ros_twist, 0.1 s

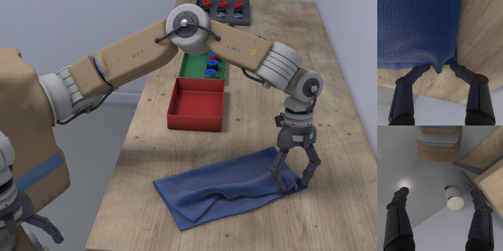R 283 22 968, 0 0 -100, 0 100 0, 126, tips 0 -74 146, 0 74 147. L 438 591 926, 19 -12 -97, 32 95 -5, 41, tips 0 29 146, 0 -29 147. Camera 851 -51 1603, -63 51 -58, 63 78 0

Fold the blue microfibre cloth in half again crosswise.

right_twist: {linear: {x: 0.000, y: 0.000, z: 0.000}, angular: {x: 0.00, y: 0.00, z: 0.00}}
right_gripper: {position: 0.126}
right_thumb: {thumb_x: 0.000, thumb_y: 0.000, thumb_z: 0.000}
right_index: {index_x: 0.000, index_y: 0.000, index_z: 0.000}
left_twist: {linear: {x: -0.002, y: -0.002, z: -0.004}, angular: {x: 0.00, y: 0.00, z: 0.00}}
left_gripper: {position: 0.041}
left_thumb: {thumb_x: 0.000, thumb_y: 0.000, thumb_z: 0.000}
left_index: {index_x: 0.000, index_y: 0.000, index_z: 0.000}
